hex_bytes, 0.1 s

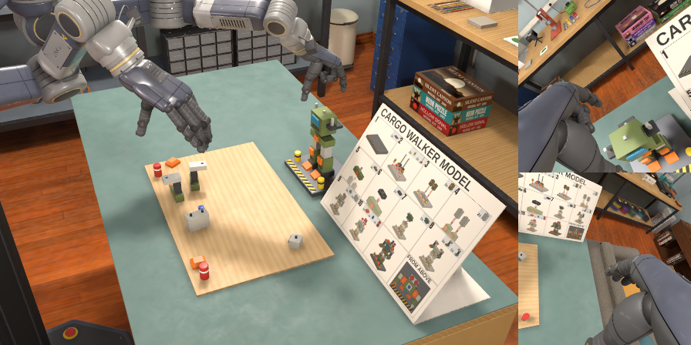R -150 503 809, 0 100 0, 97 0 -25, 96, tips 15 -12 123, 21 106 124, 4 106 125, -13 107 122, -28 104 102. L 158 657 1254, 1 100 0, -92 1 -39, 65, tips 15 7 124, 15 -102 124, 6 -44 74, -10 -40 66, -22 -39 59. Base. Camera 914, 0 59 81, 100 1 0

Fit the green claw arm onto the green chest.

80080080080080080000080080080080080080080080080080080080080080080080080080080080080040A800800800800800800800800800800800800800800800800800800
